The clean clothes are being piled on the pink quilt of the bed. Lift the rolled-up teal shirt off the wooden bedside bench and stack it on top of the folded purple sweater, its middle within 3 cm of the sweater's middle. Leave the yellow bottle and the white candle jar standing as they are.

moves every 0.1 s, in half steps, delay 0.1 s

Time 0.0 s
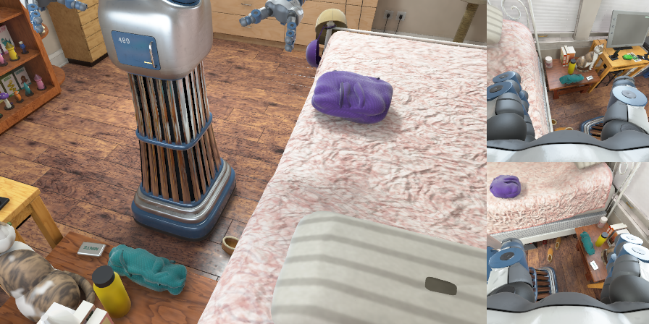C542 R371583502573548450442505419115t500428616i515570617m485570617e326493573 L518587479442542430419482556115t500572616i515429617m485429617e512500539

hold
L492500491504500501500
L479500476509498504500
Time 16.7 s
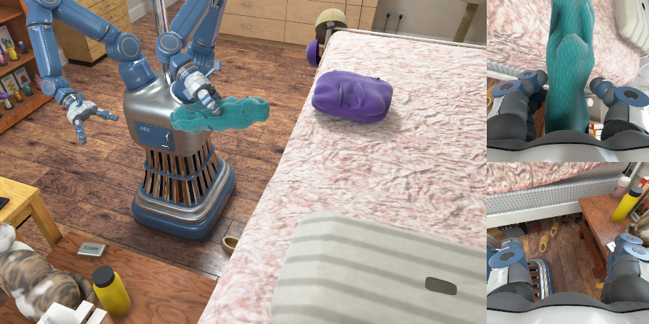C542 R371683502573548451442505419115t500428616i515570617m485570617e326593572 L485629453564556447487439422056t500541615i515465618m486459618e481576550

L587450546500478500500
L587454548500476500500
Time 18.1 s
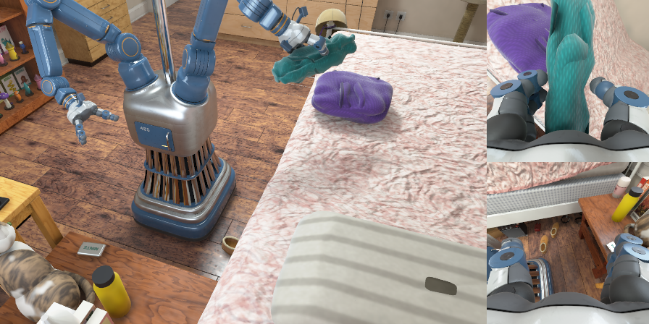C542 R370683502573548450442505419115t500428616i515570617m485570617e326593572 L555607490578563497543443430056t500541615i515465617m486459617e484574564

L595512548498476513500
L591518547500478510500
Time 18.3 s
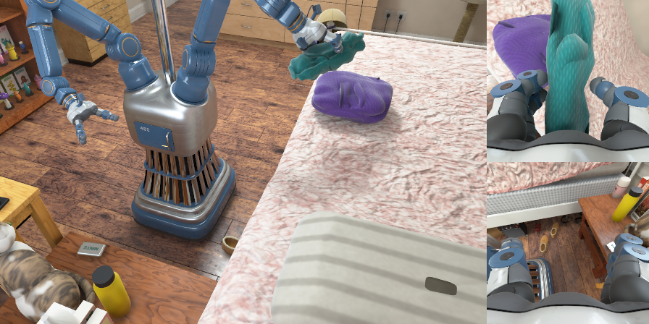C542 R371683502573548450442505419115t500428616i515570617m485570617e326593572 L566608495575566504553445435056t500541615i515465617m485459617e486576560

L582524545500480508500
L569530537499484506500
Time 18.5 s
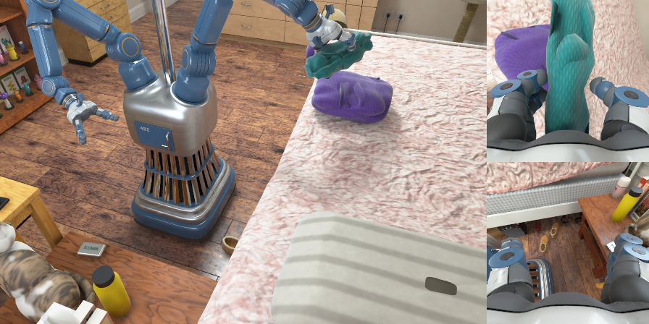C542 R371683502573548450442505419115t500428616i515570617m485570617e326593572 L576610501571570511560447440056t500541615i515465617m485459617e489578555

L557532531499488504500
L543532522498490502500
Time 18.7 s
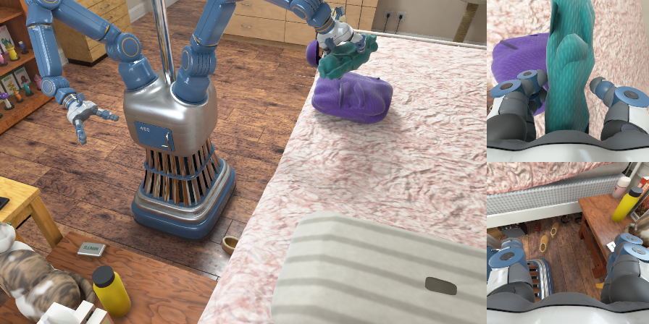C542 R371683502573548450442505419115t500428616i515570617m485570617e326593572 L584614505568572515566449444056t500541615i515465617m485459618e492580551

L527526515
L514518509500496500500
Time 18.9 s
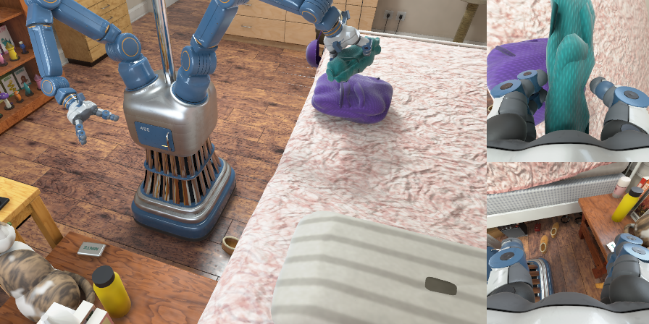C542 R371683502573548450442505419115t500428616i515570617m485570617e326593572 L589618508567573517568450447056t500541615i515465617m485459618e494582549

hold
hold
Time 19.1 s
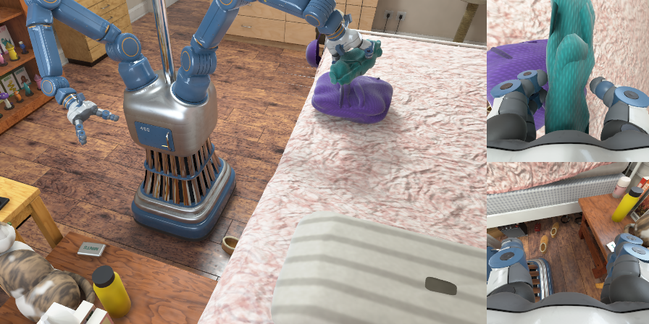C542 R371683502573548450442505419115t500428616i515570617m485570617e326593572 L591620509566573518569450448056t500541615i515465617m485459617e495582548

hold
hold
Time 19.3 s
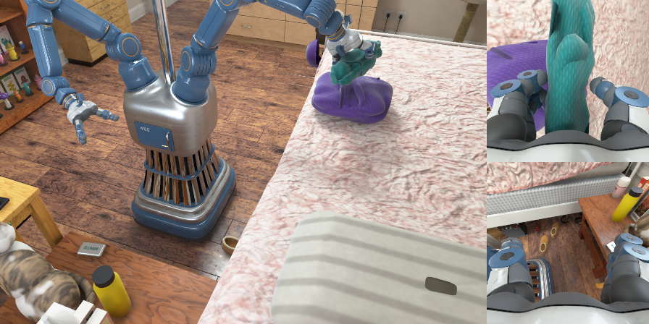C542 R371683502573548450442505419115t500428616i515570617m485570617e326593572 L591620509566573518569450449056t500541615i515465617m485459618e495583548

Li505523490m495513498
hold
hold
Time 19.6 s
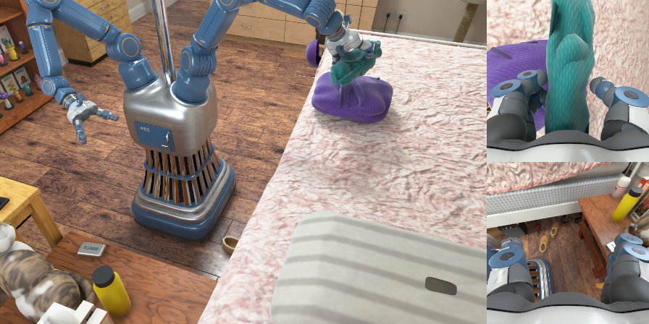C542 R371683502573548450442505419115t500428616i515570617m485570617e326593572 L591620509566573518569450448056t500541615i515465617m485459618e495582548

hold
L498500502
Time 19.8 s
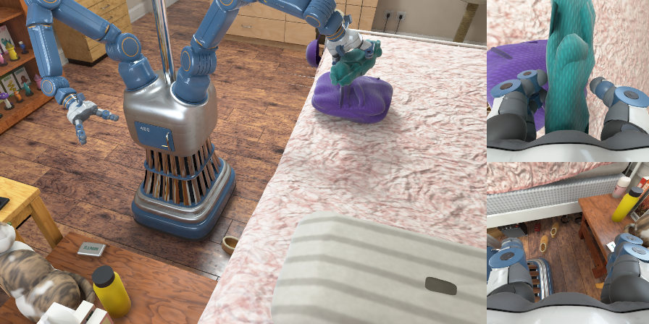C542 R371683502573548450442505419115t500428616i515570617m485570617e326593572 L591620509566573518569450448056t500541615i515465617m485459618e495582548

L501504504
L503506504
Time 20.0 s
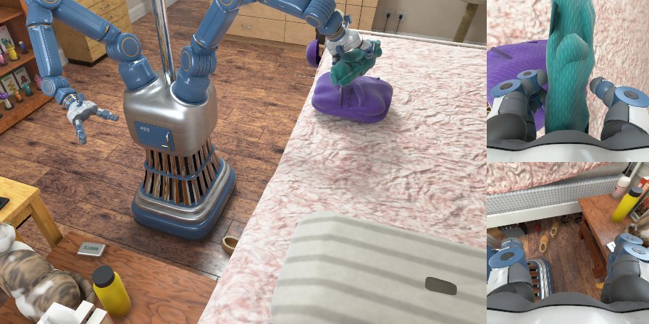C542 R371683502573548450442505419115t500428616i515570617m485570617e326593572 L591620509566573518569450448056t500541615i515465617m485459618e495582548

L502506502
L500508502
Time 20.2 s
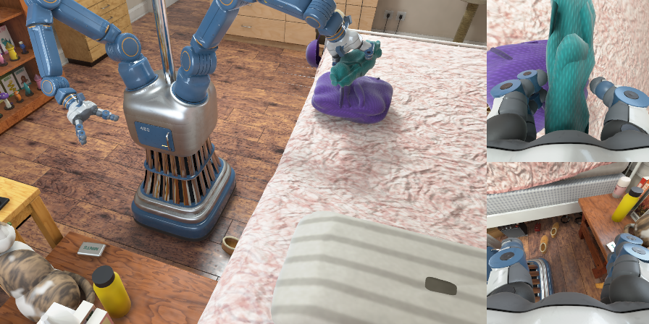C542 R371683502573548450442505419115t500428616i515570617m485570617e326593572 L591621509566573518569450448056t500541615i515465617m485459618e495582548

L500508502
L500508502
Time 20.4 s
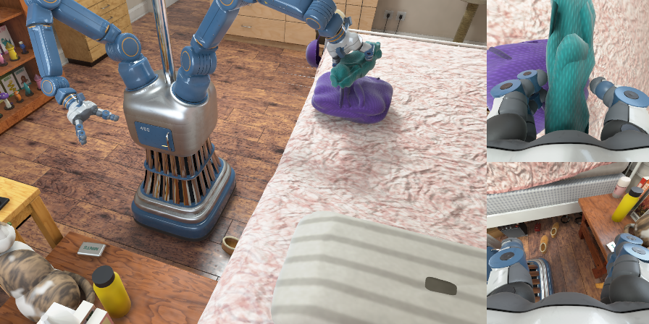C542 R371683502573548450442505419115t500428616i515570617m485570617e326593572 L591622509566573518569450448056t500541615i515465617m485459618e495583548

L498508500
L498506500
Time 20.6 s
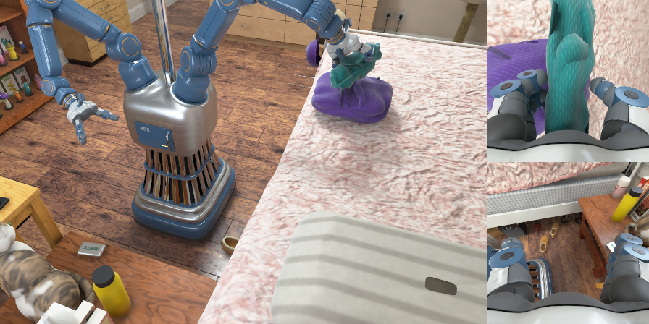C542 R371683502573548450442505419115t500428616i515570617m485570617e326593572 L591624509566573518569450448056t500541615i515465617m485459618e495583548

L500506500
L500508500
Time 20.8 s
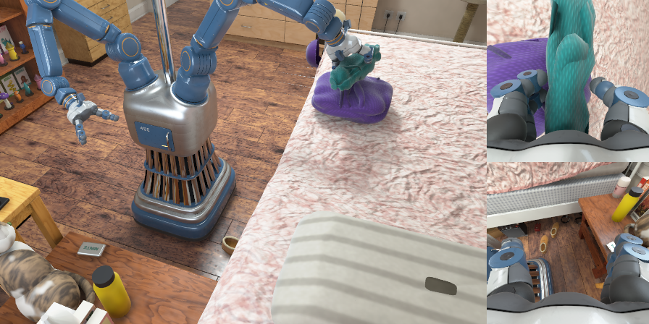C542 R371683502573548450442505419115t500428616i515570617m485570617e326593572 L591624509566573518569450448056t500541615i515465617m485459618e495582548

L498508500
L498508500
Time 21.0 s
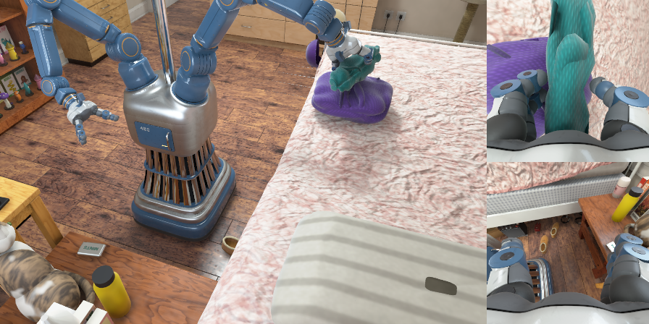C542 R371683502573548450442505419115t500428616i515570617m485570617e326593572 L591626509566573518569450448056t500541615i515465617m485459618e495583548

L500506500
L500508500i506523489m494513498
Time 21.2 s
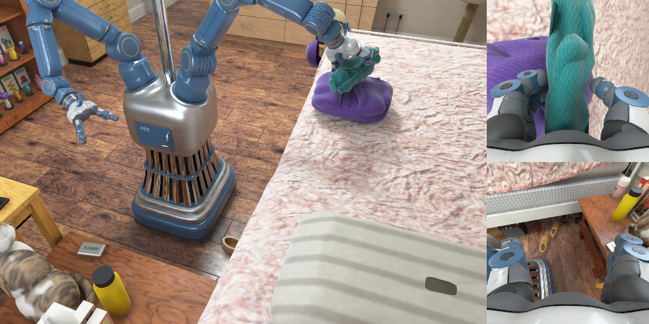C542 R371683502573548450442505419115t500428616i515570617m485570617e326593572 L591627509566572518569449448056t500541615i515465617m485459618e495583548

L498510500
L498508500
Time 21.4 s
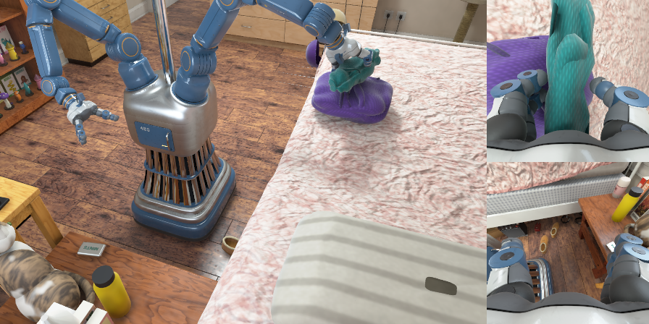C542 R370683502573548450442505419115t500428616i515570617m485570617e326593572 L591627509566573518569449449056t500541615i515465617m485459618e495583548

L500498500500500500500
Li505523489m497512498
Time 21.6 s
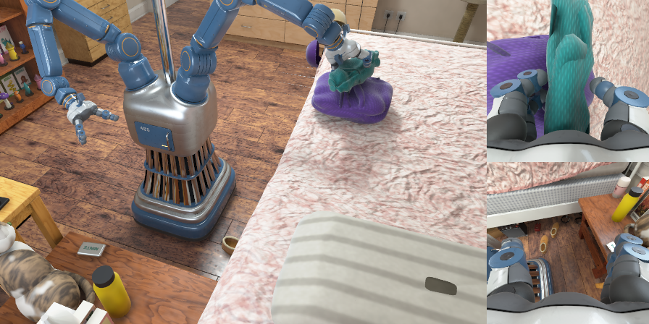C542 R370683502573548450442505419115t500428616i515570617m485570617e326593572 L591628509567572518569449449055t500540615i515466617m484460618e495582548

hold
hold
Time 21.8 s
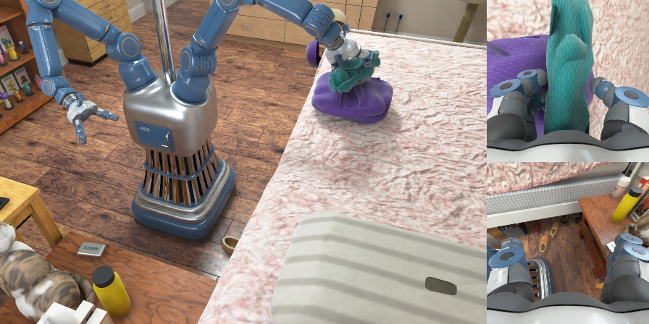C542 R371683502573548450442505419115t500428616i515570617m485570617e326593572 L591628509567573518569449449055t500540615i516466617m484460618e495582548

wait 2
Lt500483495i503522491m498511498
Lt500491498i502511496m498505499
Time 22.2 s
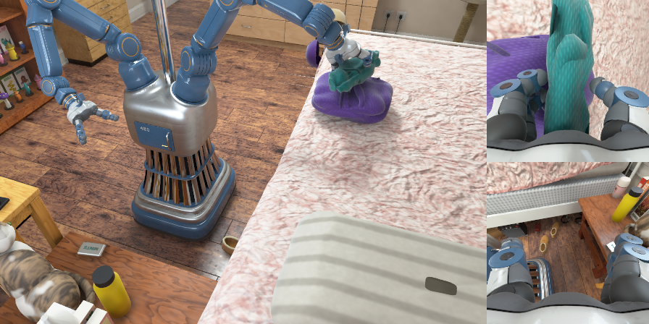C542 R370683502573548450442505419115t500428616i515570617m485570617e326593572 L591628509566573518569449449055t500540615i516466617m485460618e495583548

L500498500t500501500i500501500m500501500
L500496500i500499500m500499500
L500494500t500501500i500499500m500499500
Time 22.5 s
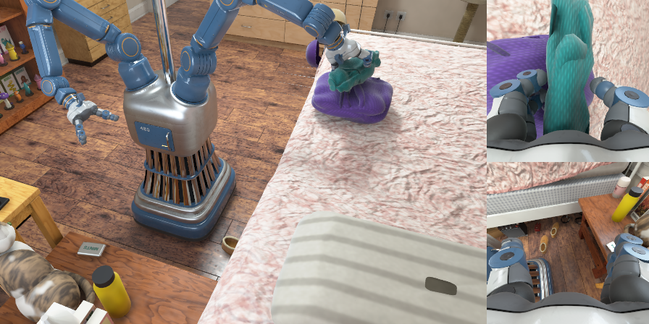C542 R370683502573548450442505419115t500428616i515570617m485570617e326593572 L591628509566573518569449449057t500541615i515464617m485459618e495583548

Lt500501500i501499500m500499500
L498494500t500502500i501498500m500498500
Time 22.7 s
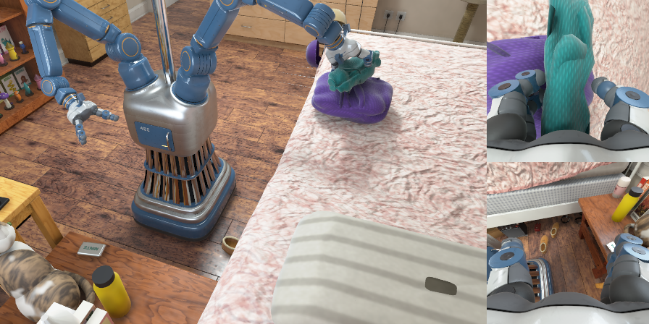C542 R371683502573548450442505419115t500428616i515570617m485570617e326593572 L591627509566573518569449449061t500543615i515462618m484457618e495583548

L498494500t500509500i500488499m500493499
L498494500t500517500i500481498m501487498
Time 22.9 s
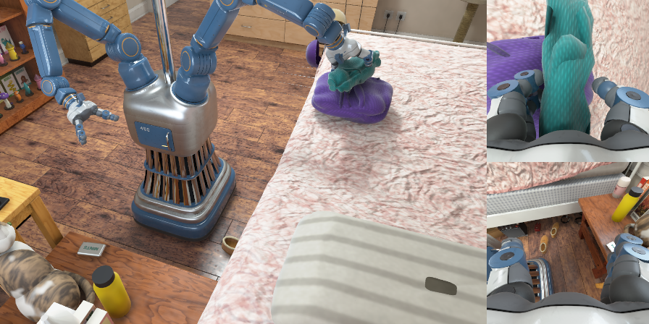C542 R371683502573548450442505419115t500428616i515570617m485570617e326593572 L591627509566573518569449449063t500544615i515461618m484455618e495583548

L500494500t500520500i500477498m501481497
L500494500t500519501i500481500m501478497
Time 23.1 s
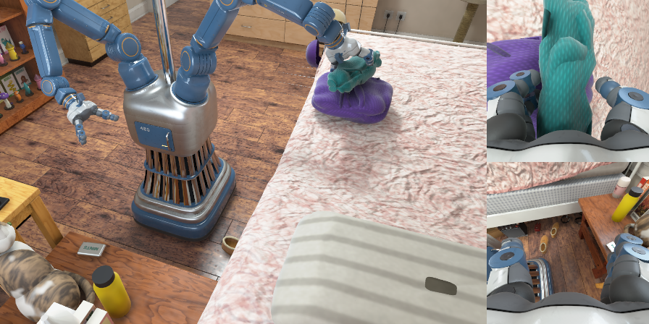C542 R370683502573548450442505419115t500428616i515570617m485570617e326593572 L591626509567572518569449449077t500551615i515453618m484450618e495582548

L494492501t500514500i500483500m500480497
L488486500t500508500m500491500
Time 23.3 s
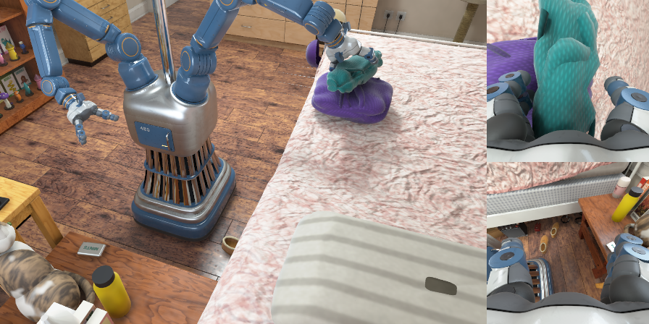C542 R370683502573548450442505419115t500428616i515570617m485570617e326593572 L591626509567572518569449449102t500563616i515440617m485438617e495582548

L479476498m500498501
L469466498m500502502
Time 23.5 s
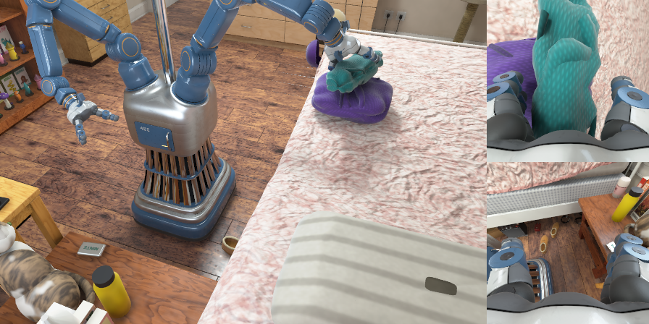C542 R370683502573548450442505419115t500428616i515570617m485570617e326593572 L590624509567572518569449449115t500570616i515431617m485427615e494582549

L455456499
L445450501
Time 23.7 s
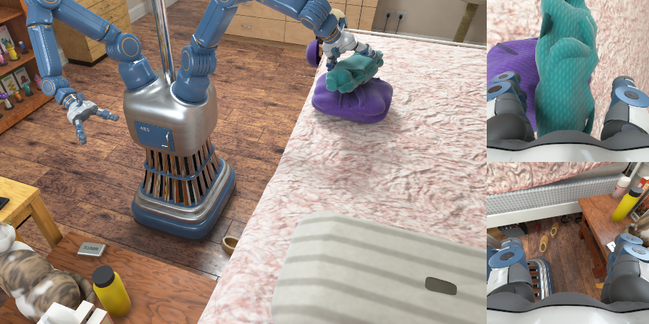C542 R371683502573548450442505419115t500428616i515570617m485570617e326593572 L587621509567572518569449449115t500572616i515429617m485428616e493581551

L437448502
L435452503
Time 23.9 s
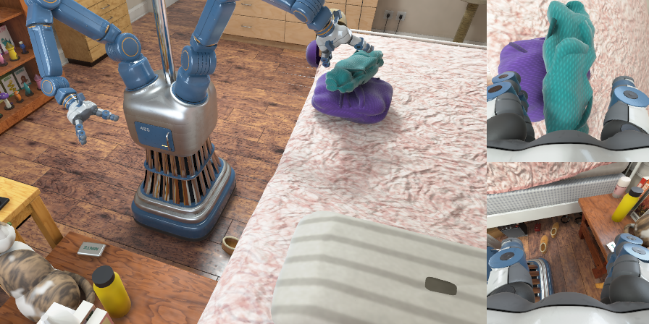C542 R370683502573548450442505419115t500428616i515570617m485570617e326593572 L581615509567572518569449449115t500572616i515429617m485429617e490578554

L432456505
L432462507
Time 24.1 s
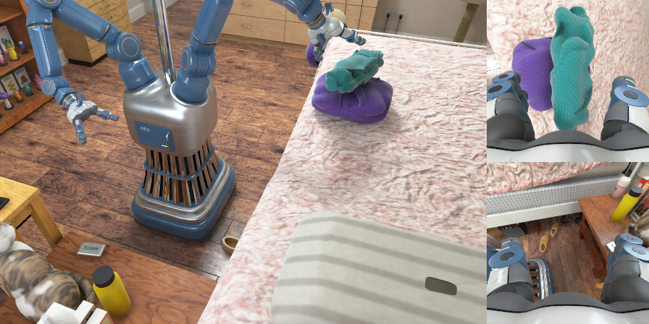C542 R370683502573548450442505419115t500428616i515570617m485570617e326593572 L573610509567572518569449449115t500572616i515429617m485429617e488576558

L444470507
L460480506
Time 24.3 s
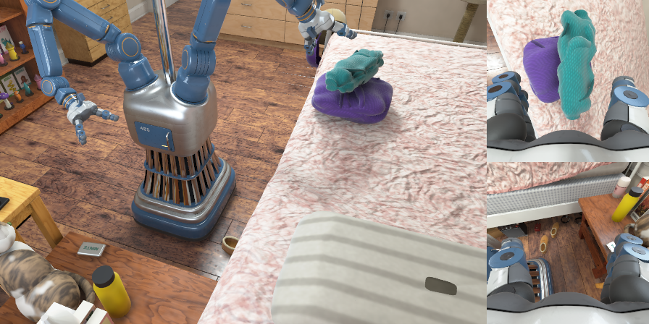C542 R370683502573548450442505419115t500428616i515570617m485570617e326593572 L566606510567572518569449449115t500572616i515429617m485429617e486575563

L480492504
L492498502
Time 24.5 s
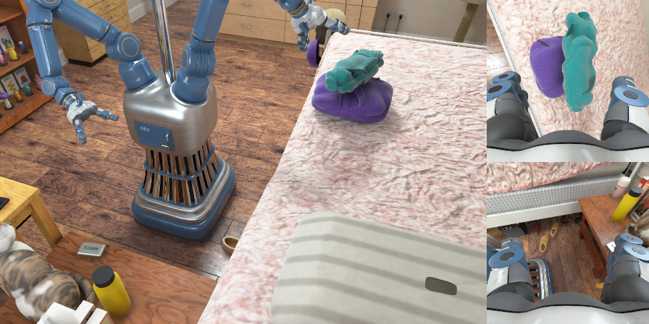C542 R370683502573548450442505419115t500428616i515570617m485570617e326593572 L561603510567572518569449449115t500572616i515429617m485429617e484574566

L500500500
hold
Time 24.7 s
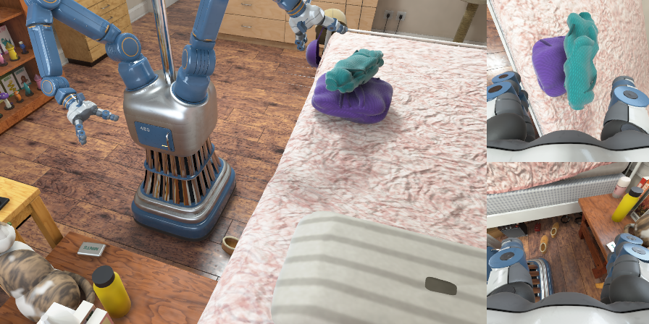C542 R370683502573548450442505419115t500428616i515570617m485570617e326593572 L560603510567572518569449449115t500572616i515429617m485429617e484574566

hold
hold
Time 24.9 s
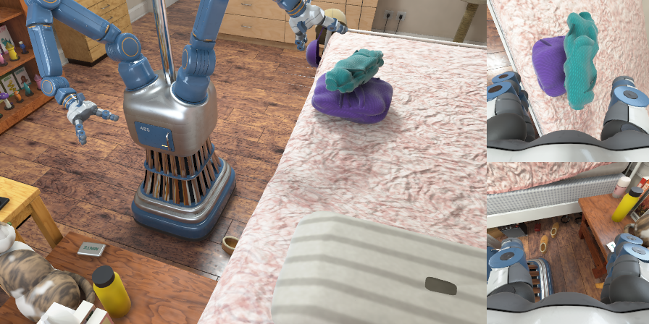C542 R370683502573548450442505419115t500428616i515570617m485570617e326593572 L560603510567572518569449449115t500572616i515429617m485429617e484574566

hold
hold
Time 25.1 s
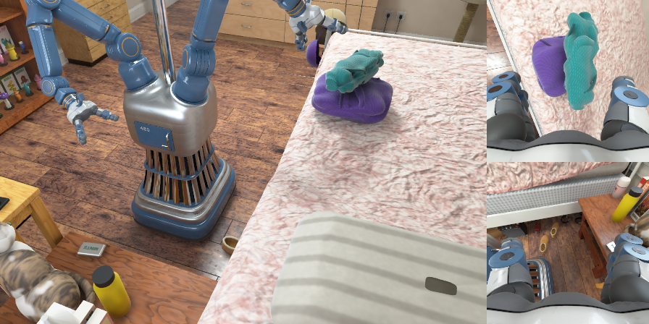C542 R370683502573548450442505419115t500428616i515570617m485570617e326593572 L560603510566572518569449449115t500572616i515429617m485429617e484574566

hold
hold
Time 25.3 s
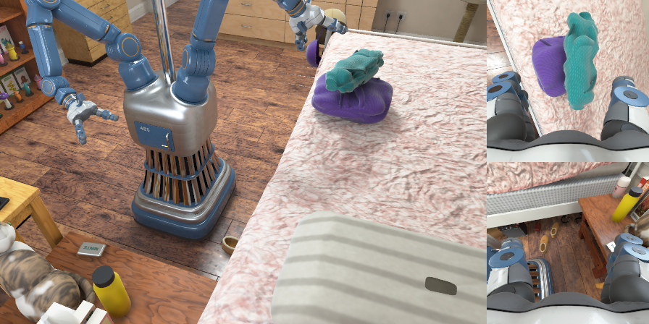C542 R370683502573548450442505419115t500428616i515570617m485570617e326593572 L560603510566572518569449449115t500572616i515429617m485429617e484574566

hold
hold
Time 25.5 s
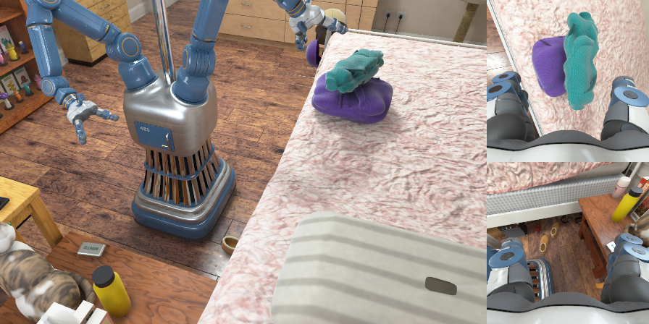C542 R370683502573548450442505419115t500428616i515570617m485570617e326593572 L560603510566572518569449449115t500572616i515429617m485429617e484574566

done
